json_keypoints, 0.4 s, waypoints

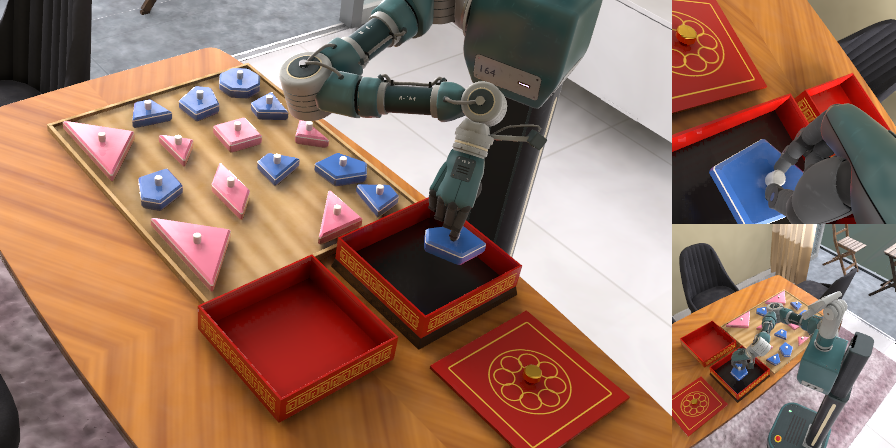R 419 91 869, 0 -1 -100, 98 20 0, 3, tips 15 33 124, 16 59 125, 6 45 63, -10 42 56, -22 42 51. Base. Camera 1622 486 1909, -68 -35 -65, -53 84 9
{"arm": {"points": [418.1, 91.8, 988.9, 407.1, 88.7, 868.9, 430.0, 93.3, 868.9], "thumb": [15.0, 33.5, 123.7], "index": [16.2, 58.8, 124.6], "middle": [6.4, 44.8, 62.7], "ring": [-10.0, 42.1, 56.1], "little": [-21.8, 42.0, 50.9]}, "base": [0.0, 0.0, 0.000]}

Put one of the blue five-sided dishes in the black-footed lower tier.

{"arm": {"points": [395.3, 148.5, 983.2, 385.8, 146.8, 863.2, 405.4, 150.8, 863.3], "thumb": [16.0, 40.2, 121.8], "index": [16.7, 53.6, 122.9], "middle": [6.4, 44.9, 62.7], "ring": [-10.5, 41.6, 56.6], "little": [-21.1, 41.1, 51.5]}, "base": [0.0, 0.1, 0.000]}
